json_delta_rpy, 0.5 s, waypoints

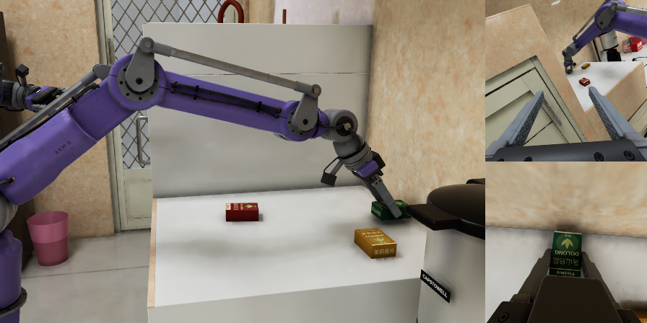R 571 -687 30, 41 -42 -81, -72 -70 0, 49. L 307 50 243, 30 -95 -11, -91 -25 -34, 80. Camera -371 -925 370, 80 55 -25, 56 -83 0

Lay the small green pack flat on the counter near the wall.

{"right": {"position": {"x": 0.7, "y": -0.3, "z": -9.3}, "rotation": {"roll": 0.1, "pitch": 0.5, "yaw": 0.0}, "grip": 0.87}, "left": {"position": {"x": -0.2, "y": 0.2, "z": 0.1}}}
